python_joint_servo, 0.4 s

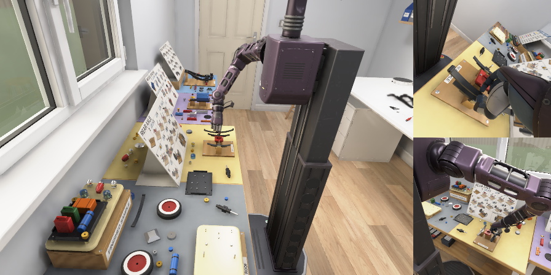R joints 40 76 -97 100 123 -30 -99, 256 -283 75, -4 -2 -100, 7 100 -2, 2, tips 14 27 91, 16 47 92, 6 36 58, -9 34 51, -18 34 46. Torso joints 784. Base. Camera 323 903 734, 0 -86 -50, -100 -2 3
arm.servo_j([0.696, 1.331, -1.689, 1.752, 2.140, -0.518, -1.735])
arm.gripper.move(0.002)
arm.move_thumb(0.014, 0.027, 0.091)
arm.move_index(0.016, 0.047, 0.092)
arm.move_middle(0.006, 0.036, 0.058)
arm.move_ring(-0.009, 0.034, 0.051)
arm.move_little(-0.018, 0.034, 0.046)
torso.move(0.784)
base.move(0.000, 0.000, 0.000)

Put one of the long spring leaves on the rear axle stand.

arm.servo_j([0.677, 1.311, -1.683, 1.723, 2.158, -0.511, -1.760])
arm.gripper.move(0.001)
arm.move_thumb(0.015, 0.030, 0.090)
arm.move_index(0.016, 0.043, 0.090)
arm.move_middle(0.005, 0.036, 0.057)
arm.move_little(-0.017, 0.034, 0.046)
